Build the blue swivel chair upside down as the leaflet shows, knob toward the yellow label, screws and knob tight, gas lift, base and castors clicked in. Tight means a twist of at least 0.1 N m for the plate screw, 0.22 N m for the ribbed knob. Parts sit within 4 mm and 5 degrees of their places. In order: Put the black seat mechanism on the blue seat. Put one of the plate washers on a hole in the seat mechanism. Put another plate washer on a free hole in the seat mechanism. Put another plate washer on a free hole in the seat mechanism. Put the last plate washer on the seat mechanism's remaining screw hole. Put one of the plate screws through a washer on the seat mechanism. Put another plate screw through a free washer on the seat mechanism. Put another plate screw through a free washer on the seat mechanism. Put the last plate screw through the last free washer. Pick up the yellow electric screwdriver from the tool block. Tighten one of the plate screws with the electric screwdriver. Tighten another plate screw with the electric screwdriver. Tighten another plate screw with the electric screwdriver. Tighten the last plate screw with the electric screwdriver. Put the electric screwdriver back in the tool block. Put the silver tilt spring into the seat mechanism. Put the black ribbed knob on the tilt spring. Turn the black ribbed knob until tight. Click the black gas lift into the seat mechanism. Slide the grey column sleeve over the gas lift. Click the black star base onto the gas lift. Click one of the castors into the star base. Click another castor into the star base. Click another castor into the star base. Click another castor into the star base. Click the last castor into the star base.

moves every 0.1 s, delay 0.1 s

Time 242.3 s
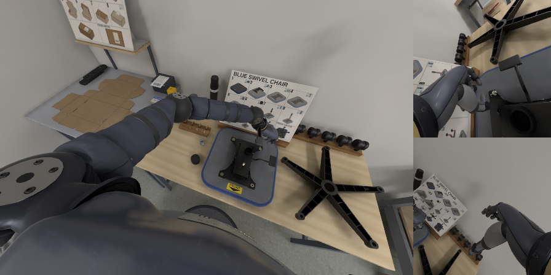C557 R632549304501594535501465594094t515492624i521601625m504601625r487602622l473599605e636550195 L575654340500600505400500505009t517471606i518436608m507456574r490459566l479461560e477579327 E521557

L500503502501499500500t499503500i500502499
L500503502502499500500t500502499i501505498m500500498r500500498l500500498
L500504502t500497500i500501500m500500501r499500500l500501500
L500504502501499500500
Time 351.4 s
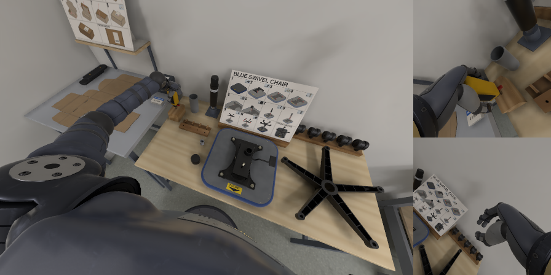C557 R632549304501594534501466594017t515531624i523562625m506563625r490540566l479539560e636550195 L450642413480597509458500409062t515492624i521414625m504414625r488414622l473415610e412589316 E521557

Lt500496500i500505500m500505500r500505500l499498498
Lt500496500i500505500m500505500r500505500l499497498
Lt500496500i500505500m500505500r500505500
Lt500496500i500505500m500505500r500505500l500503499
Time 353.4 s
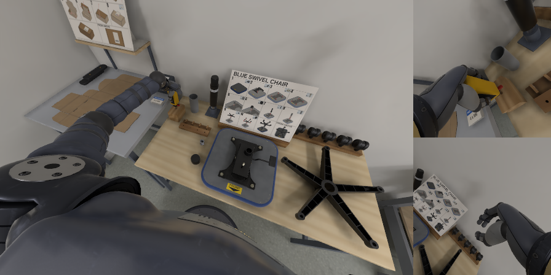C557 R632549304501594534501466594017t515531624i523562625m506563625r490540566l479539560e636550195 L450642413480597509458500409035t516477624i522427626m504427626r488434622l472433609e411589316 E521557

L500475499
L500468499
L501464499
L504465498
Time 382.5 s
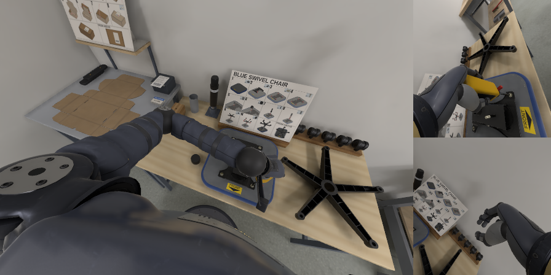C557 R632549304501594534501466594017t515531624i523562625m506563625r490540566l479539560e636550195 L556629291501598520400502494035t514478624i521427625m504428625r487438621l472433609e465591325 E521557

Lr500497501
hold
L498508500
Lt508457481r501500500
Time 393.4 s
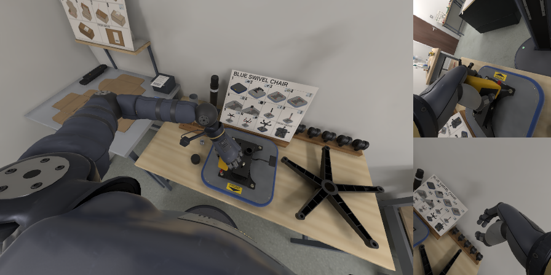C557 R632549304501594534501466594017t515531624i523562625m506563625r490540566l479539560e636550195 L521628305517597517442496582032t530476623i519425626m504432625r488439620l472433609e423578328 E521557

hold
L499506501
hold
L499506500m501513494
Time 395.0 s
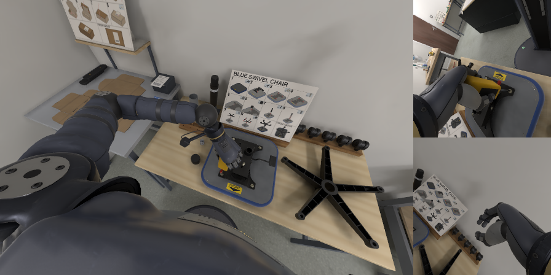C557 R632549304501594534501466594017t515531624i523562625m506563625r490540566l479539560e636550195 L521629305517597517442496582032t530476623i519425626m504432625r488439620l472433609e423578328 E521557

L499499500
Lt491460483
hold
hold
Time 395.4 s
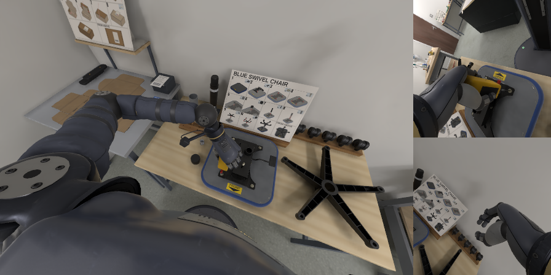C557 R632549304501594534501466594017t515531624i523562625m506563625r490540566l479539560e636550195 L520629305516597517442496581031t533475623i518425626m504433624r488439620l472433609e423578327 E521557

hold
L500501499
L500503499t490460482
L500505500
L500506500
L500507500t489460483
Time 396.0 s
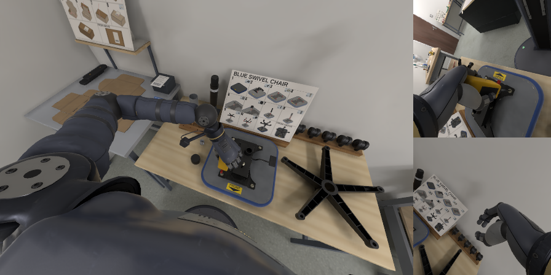C557 R632549304501594534501466594017t515531624i523562625m506563625r490540566l479539560e636550195 L520629305517597517442496581031t532475623i518425626m504433624r488439620l472433609e423578327 E521557

hold
hold
L499507500
hold
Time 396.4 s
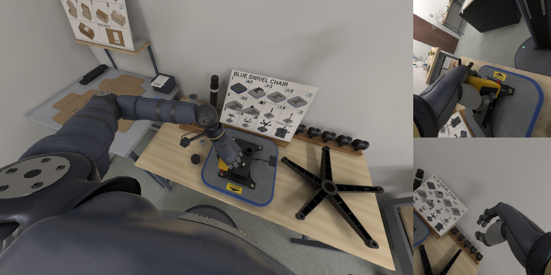C557 R632549304501594534501466594017t515531624i523562625m506563625r490540566l479539560e636550195 L521629305517597517442496581031t532475623i518425626m503433624r488439620l472433609e423578327 E521557

hold
L499506499t484462484
L499505498
L499502498t481462484i504531490
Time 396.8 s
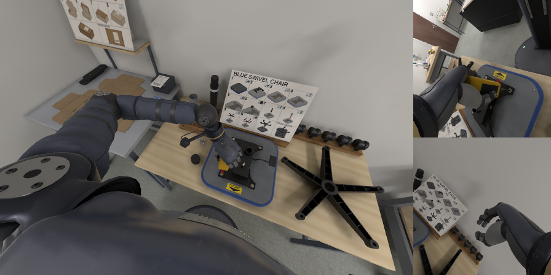C557 R632549304501594534501466594017t515531624i523562625m506563625r490540566l479539560e636550195 L521629306516597517441496580028t537473622i516425626m503435624r488439620l472433609e423578327 E521557

L499500498
hold
L499500499t479462484
hold
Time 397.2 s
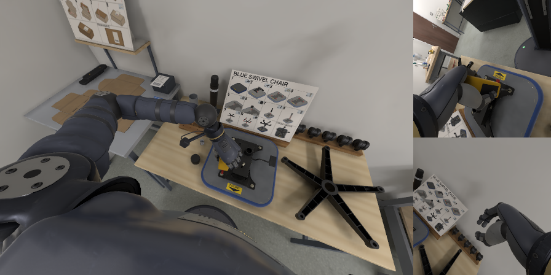C557 R632549304501594534501466594017t515531624i523562625m506563625r490540566l479539560e636550195 L520629305516597517441496580028t537473622i516425626m503435624r488439620l472433609e423578327 E521557

hold
L500500499t478462483m502511495
hold
L500500499500502500500
L500499499500497500500t476461483
L500498499499491500500
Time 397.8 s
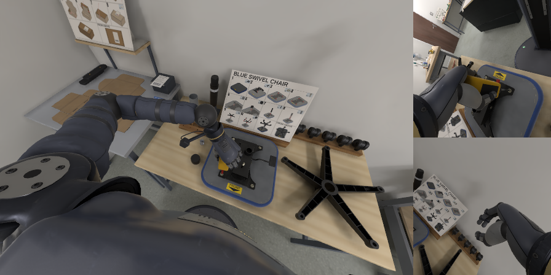C557 R632549304501594534501466594017t515531624i523562625m506563625r490540566l479539560e636550195 L520629305516597517440495580028t536474622i517425626m504435624r488439620l472433609e423578327 E521557

L499497499499487500500
L500496500500485499500
L500496500500484499500
L500495500500484500500
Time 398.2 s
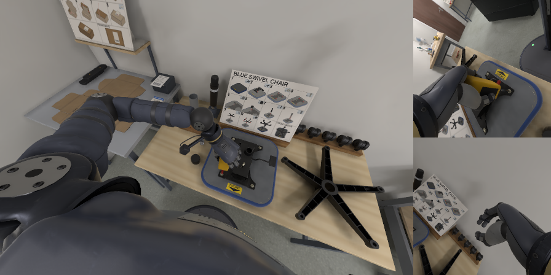C557 R632549304501594534501466594017t515531624i523562625m506563625r490540566l479539560e636550195 L520629305512597519425496566032t529476624i518425626m504432625r488439620l472433609e420579326 E521557

L500495500501485500500
L500495500501487500500
L499495500500488500500t492458481i500530491m501517493r500501500
L499495500501488501500t495457481i500529491r500502500
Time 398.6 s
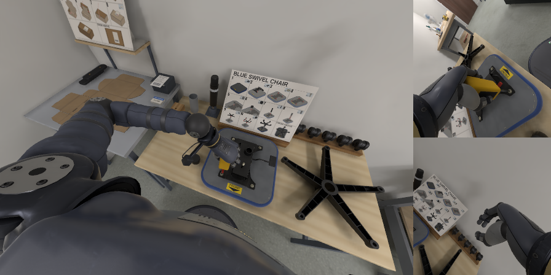C557 R632549304501594534501466594017t515531624i523562625m506563625r490540566l479539560e636550195 L519629305508597522411497546035t520477625i520425626m505429625r488438620l472433609e418582324 E521557

L499495500501489501500t498457481
L499499498500491501500t508456481m499519493r501500500
L499500499500495501500t512456481i498526492r500498501
Lt513456480i498526491
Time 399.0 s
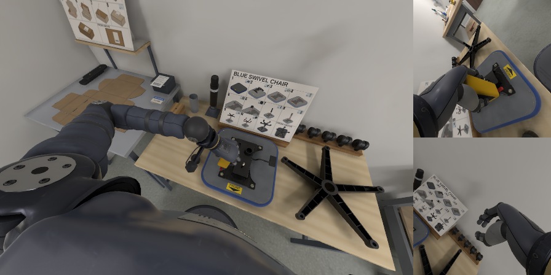C557 R632549304501594534501466594017t515531624i523562625m506563625r490540566l479539560e636550195 L519628305503597523405496530035t511478624i522428626m506427625r488438621l472433609e418584323 E521557

hold
Lt509455479i498527491
hold
hold
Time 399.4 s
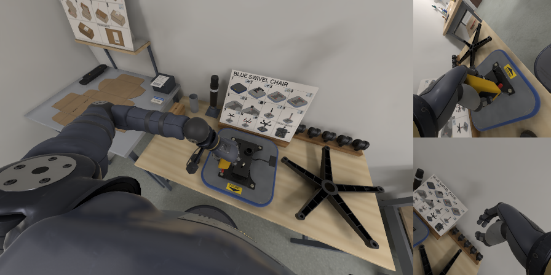C557 R632549304501594534501466594017t515531624i523562625m506563625r490540566l479539560e636550195 L519628305503597523404496529035t522478624i521427626m505430625r487436622l472433609e419584323 E521557

L500497500t501456480m500514494
L500494500
L499489501
L497485504500499500500
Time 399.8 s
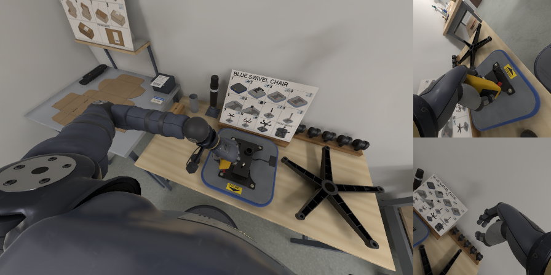C557 R632549304501594534501466594017t515531624i523562625m506563625r490540566l479539560e636550195 L519627305503597523405496529033t528477624i519427626m505432624r487436622l472433609e419583323 E521557

L493483512500498500500e491483503
L488483520500497500500
L483484530500495500500
L478486537500493500500
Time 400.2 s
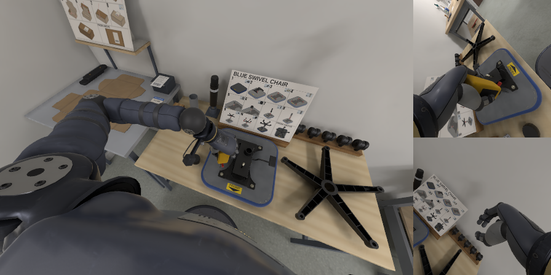C557 R632549304501594534501466594017t515531624i523562625m506563625r490540566l479539560e636550195 L516621310502597523404496527033t528477624i519427626m505432624r487436622l472433609e415578324 E521557

L474488542500492500500t499457480
L473490544500490500500
L472493545500488500500
L472494545500487500500
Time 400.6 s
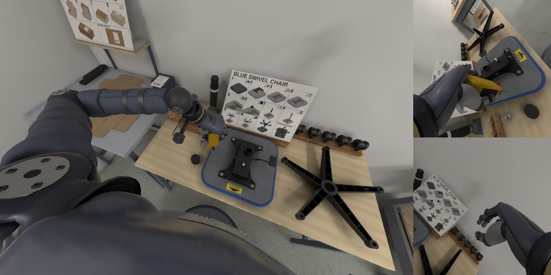C557 R632549304501594534501466594017t515531624i523562625m506563625r490540566l479539560e636550195 L505616328499597523401496515032t530477624i519427626m505432624r487436622l472433609e403570319 E521557

L471495545500487500500
L471495545500487500500
L471495545500487500500
L471496545501487500500
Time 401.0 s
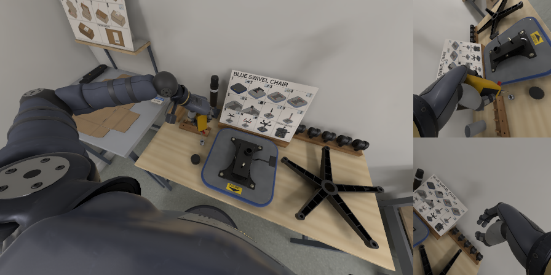C557 R632549304501594534501466594017t515531624i523562625m506563625r490540566l479539560e636550195 L493614347495597522400496495032t531477623i519427626m505433624r487436622l472433609e395566314 E521557

L471497545501487500500
L471498545500488500500
L471498545500489500500e500495501
L471499545500488501500t497457481i501528491m500511496e502496503
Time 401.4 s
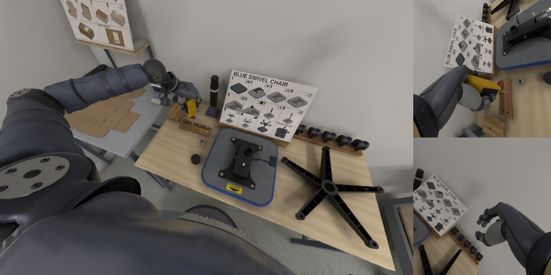C557 R632549304501594534501466594017t515531624i523562625m506563625r490540566l479539560e636550195 L480613367491597521403496477032t531477623i519427626m505433624r487436622l472433609e393564312 E521557

L471499545501488501500e505499505
L472499545501489500500e506500506
L472500545501489500500
L471502544500488500500
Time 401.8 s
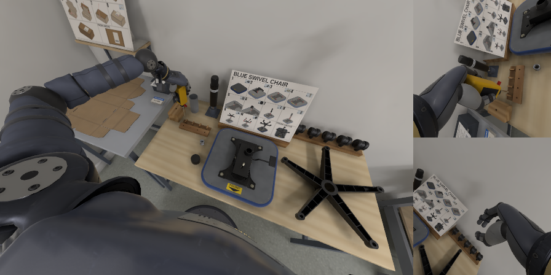C557 R632549304501594534501466594017t515531624i523562625m506563625r490540566l479539560e636550195 L467613387488597519408496460031t531476623i518426626m504433624r487436622l472433609e394563314 E521557

L472504542500488500500t495459482
L473505539501489500500
L478507532501491500500
L483508524501493500500
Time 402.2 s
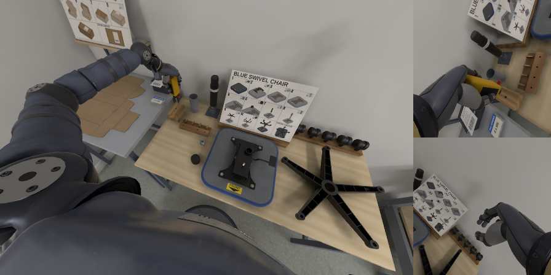C557 R632549304501594534501466594017t515531624i523562625m506563625r490540566l479539560e636550195 L454615405485598516417496445031t532476623i518426626m504433624r487436622l472433609e400565318 E521557

L490507514501496501500
L495505506500498501500
L499502502
hold
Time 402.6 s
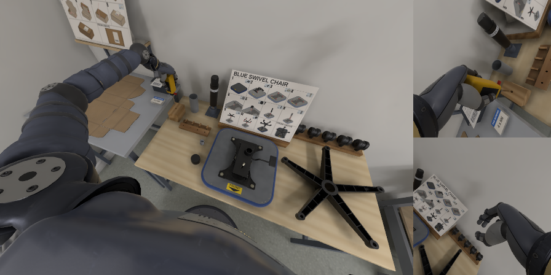C557 R632549304501594534501466594017t515531624i523562625m506563625r490540566l479539560e636550195 L449619412483597515421496439031t532476623i518426626m504433624r487436622l472433609e404566320 E521557

L500498499501500500500
L500498499
Lt494459482
hold
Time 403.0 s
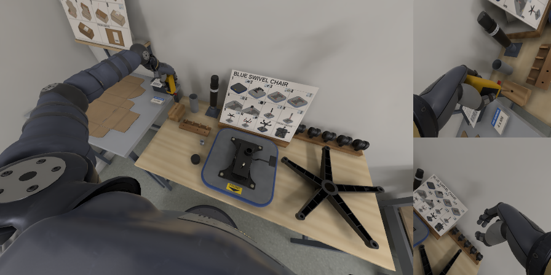C557 R632549304501594534501466594017t515531624i523562625m506563625r490540566l479539560e636550195 L448619413483597516421496439031t532476623i518426626m504433624r487436622l472433609e404567320 E521557

hold
L500504500499500499500
L499508500499501499500
L499510500499501499500
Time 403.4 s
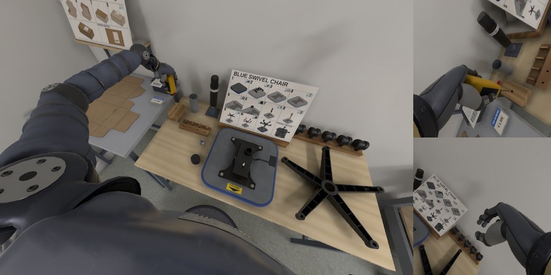C557 R632549304501594534501466594017t515531624i523562625m506563625r490540566l479539560e636550195 L449620413484597515421496439031t531476623i518426626m504433624r487436622l472433609e404567321 E521557

L499510500499501499500
L500509500
L501507500t493459482
L501505499
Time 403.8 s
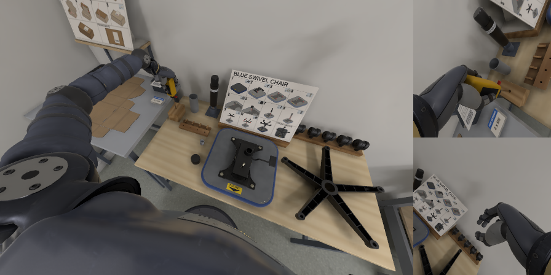C557 R632549304501594534501466594017t515531624i523562625m506563625r490540566l479539560e636550195 L448625413485598514420496440031t531476623i518426626m504433624r487436622l472433609e405569321 E521557

L500504499
hold
hold
hold
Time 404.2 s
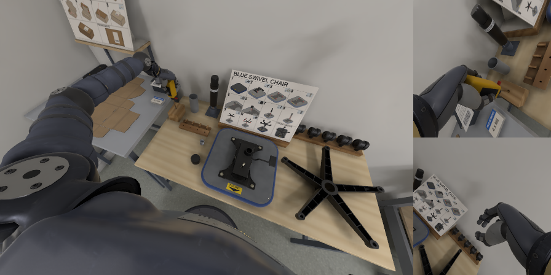C557 R632549304501594534501466594017t515531624i523562625m506563625r490540566l479539560e636550195 L448627413485598514420496440032t530476624i518426626m504432624r487436622l472433609e405570321 E521557

hold
hold
hold
L501498499
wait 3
L500506500
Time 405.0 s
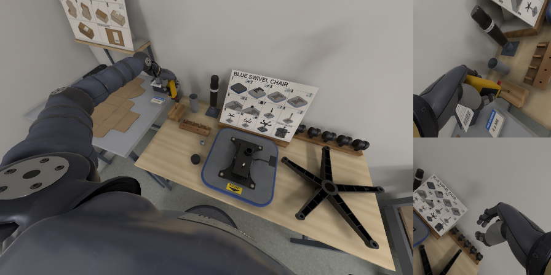C557 R632549304501594534501466594017t515531624i523562625m506563625r490540566l479539560e636550195 L449627413485598514420496440032t530476624i518426626m504432624r487436622l472433609e405570321 E521557

L500514500
L500521499
L499528498e504507500
L498535498t492458481m501510497
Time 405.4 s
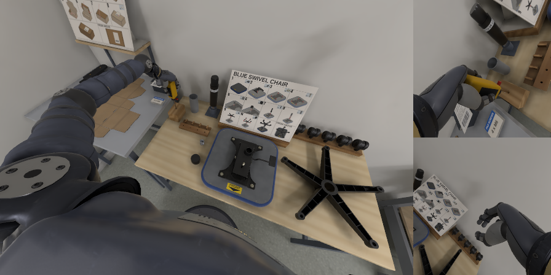C557 R632549304501594535501465594017t515531624i523562625m506563625r490540566l479539560e636550196 L449629414486598515420498440032t530476623i518426626m504432624r487436622l472433609e406572322 E521557

L499524503
L500511501
L500503498t495458481m500513495
L501499497
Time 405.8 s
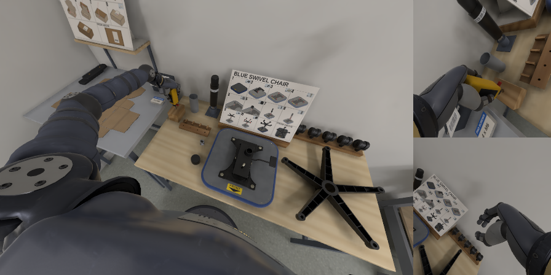C557 R632549304501594534501466594017t515531624i523562625m506563625r490540566l479539560e636550194 L449641413485598514420496440033t526476624i518425626m504430625r487436622l472433609e409575320 E521557

hold
Lt498458481
hold
hold
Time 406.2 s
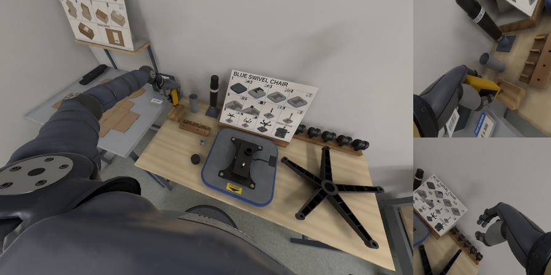C557 R632549304501594534501466594017t515531624i523562625m506563625r490540566l479539560e636550195 L449641413485598514420496440033t526476624i518425626m503430625r487436622l472433609e409575321 E521557

hold
hold
L500498499
hold
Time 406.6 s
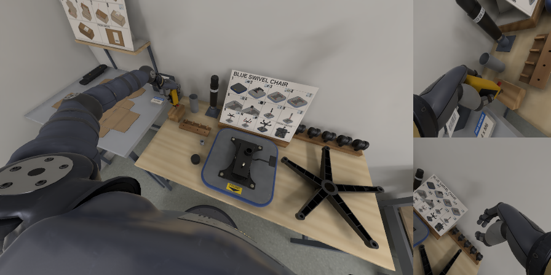C557 R632549304501594534501466594017t515531624i523562625m506563625r490540566l479539560e636550195 L449641413485598514420496440033t526476624i518425626m503430625r487436622l472433609e409575321 E521557

Lt499458481
hold
hold
L500499500t498477493i501516497m501507498
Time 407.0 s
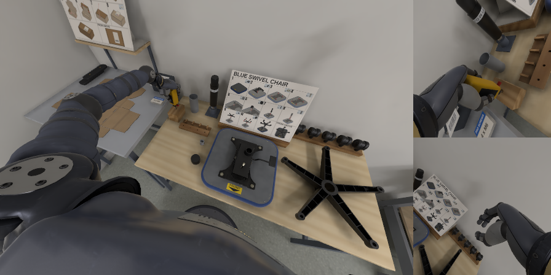C557 R632549304501594534501466594017t515531624i523562625m506563625r490540566l479539560e636550195 L449641413485598514420496440033t527476624i518425626m503431625r487436622l472433609e408575321 E521557

Lt499500500i500500501m500500501
Lt499501500i500498500m500498500r500498500l500498500
Lt499502500i500498500m500497500r500497500l500497500
Lt499503499i500497499m500497499r500495500l500495500
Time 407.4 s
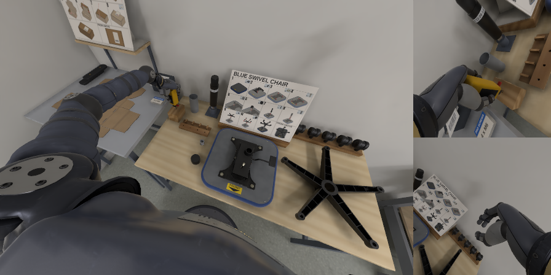C557 R632549304501594534501466594017t515531624i523562625m506563625r490540566l479539560e636550195 L448641413485598514420496440037t527478624i518423626m503429626r487436622l472432609e409575321 E521557

Lt497509500i500493500m500493500r500488500l500489500
Lt493516500i501486499m500485500r500480500l500483500
Lt492514500i502488499m501486500r500482500l501485500
Lt492508501i502495500l501492500
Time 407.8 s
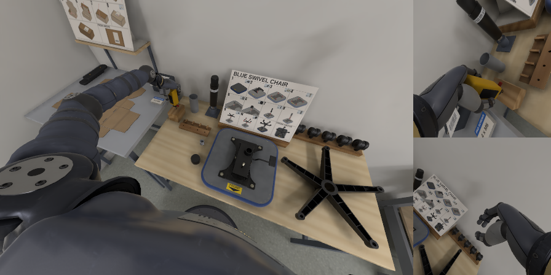C557 R632549304501594534501466594017t515531624i523562625m506563625r490540566l479539560e636550195 L449641413485598514420496440054t524487624i518415626m503420625r487423622l472419609e409575321 E521557

Lt495502500i502502500
Lr500498500l500498500
Lt498500500r500499500
Lt499500500
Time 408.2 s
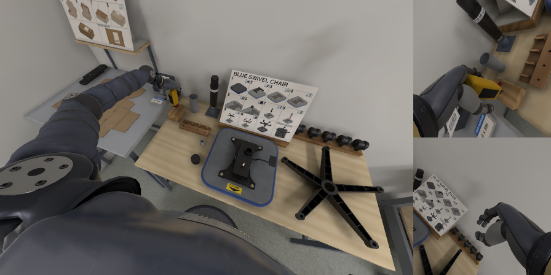C557 R632549304501594534501466594017t515531624i523562625m506563625r490540566l479539560e636550195 L449641413485598514420496440068t516495624i521412625m504412625r487411622l473411609e409575321 E521557

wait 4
L500501500
L499502501
hold
L500500500
hold
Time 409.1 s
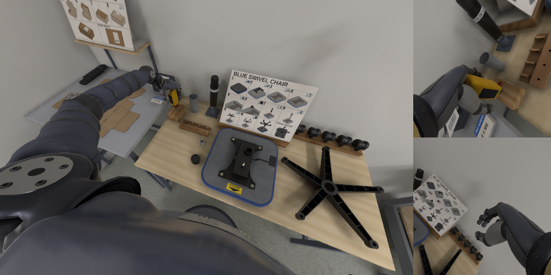C557 R632549304501594534501466594017t515531624i523562625m506563625r490540566l479539560e636550195 L448641413485598514420496440068t515495624i521412625m504412625r487411622l473411609e409575321 E521557

hold
hold
L500494500
L500487500
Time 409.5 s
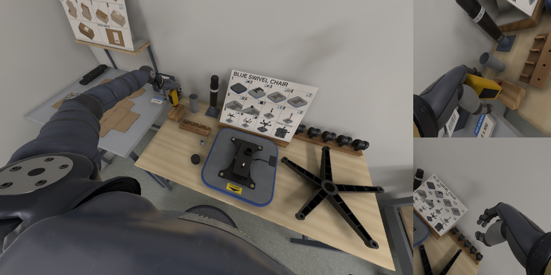C557 R632549304501594534501466594017t515531624i523562625m506563625r490540566l479539560e636550195 L448641413485598514420496440068t515495624i521412625m504412625r487411622l473411609e409575321 E521557

L500478500
L500471500
L500467500
L500468500
